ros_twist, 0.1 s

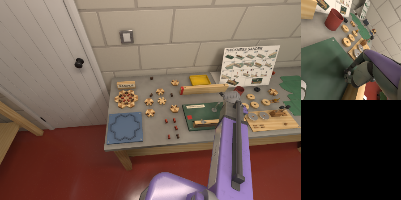R 653 -165 44, -13 -8 -99, 54 -84 0, 0, tips 16 31 123, 16 60 122, 7 33 73, -8 29 66, -17 31 59. Base. Camera 26 195 831, 57 20 -80, 33 -94 0

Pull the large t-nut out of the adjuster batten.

twist: {linear: {x: 0.041, y: 0.012, z: 0.012}, angular: {x: 0.17, y: 0.06, z: 0.00}}
gripper: {position: 0.000}
thumb: {thumb_x: 0.000, thumb_y: 0.000, thumb_z: 0.000}
index: {index_x: 0.000, index_y: 0.000, index_z: 0.000}
middle: {middle_x: 0.000, middle_y: 0.000, middle_z: 0.000}
ring: {ring_x: 0.000, ring_y: 0.000, ring_z: 0.000}
little: {little_x: 0.000, little_y: 0.000, little_z: 0.000}
cmd_vel: {linear: {x: 0.000, y: 0.000}, angular: {z: 0.00}}
